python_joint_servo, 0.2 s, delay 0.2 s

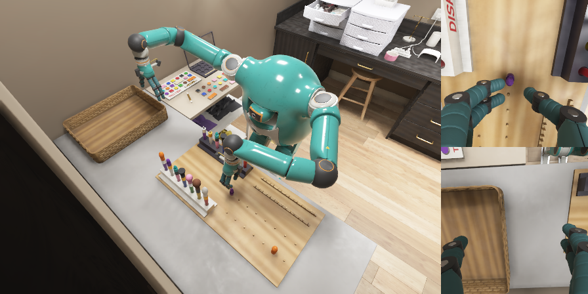R joints 77 105 -34 99 108 -107 -68, 416 -460 266, 0 0 -100, 0 100 0, 126, tips 0 -75 146, 12 74 147, -12 74 147. L joints 102 53 -69 107 -89 92 -104, 463 92 99, -1 0 -100, -100 0 1, 25, tips 0 21 146, 12 -21 147, -12 -21 147. Torso joints 418. Base. Camera 881 430 955, -47 -45 -76, -67 74 -2
right.servo_j([1.345, 1.833, -0.587, 1.719, 1.886, -1.868, -1.179])
right.gripper.move(0.126)
right.move_thumb(0.000, -0.075, 0.146)
right.move_index(0.012, 0.074, 0.147)
right.move_middle(-0.012, 0.074, 0.147)
left.servo_j([1.774, 0.924, -1.200, 1.871, -1.549, 1.599, -1.807])
left.gripper.move(0.025)
left.move_thumb(0.000, 0.021, 0.146)
left.move_index(0.012, -0.021, 0.147)
left.move_middle(-0.012, -0.021, 0.147)
torso.move(0.418)
base.move(0.000, 0.000, 0.000)

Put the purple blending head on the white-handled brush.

right.servo_j([1.346, 1.831, -0.587, 1.720, 1.885, -1.869, -1.178])
left.servo_j([1.729, 0.925, -1.226, 1.860, -1.600, 1.567, -1.832])
left.move_thumb(0.000, 0.022, 0.146)
